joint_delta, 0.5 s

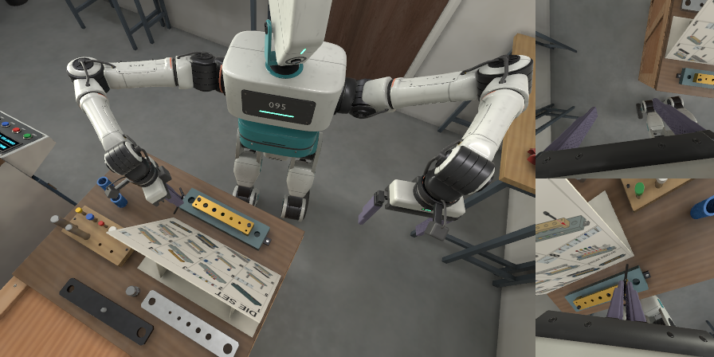R joints 108 66 -104 113 -71 83 95, 392 -259 126, -7 21 -97, -76 -64 -9, 6. L joints -21 131 37 99 -51 92 -150, 407 330 298, 0 0 -100, 0 -100 0, 128. Torso joints 283. Base. Camera 678 58 910, -47 -6 -88, -19 98 4

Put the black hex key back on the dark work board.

R466585445620144475390494 B500500500
